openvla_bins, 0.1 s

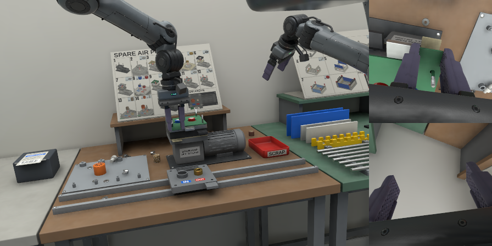R 356 -205 1224, -16 65 75, -73 44 -53, 94. L -28 9 1001, 9 96 25, -98 13 -15, 31. Base. Camera 1268, -9 -97 -24

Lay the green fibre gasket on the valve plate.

128 128 128 128 128 128 255 128 128 128 128 128 128 125 128 128 128
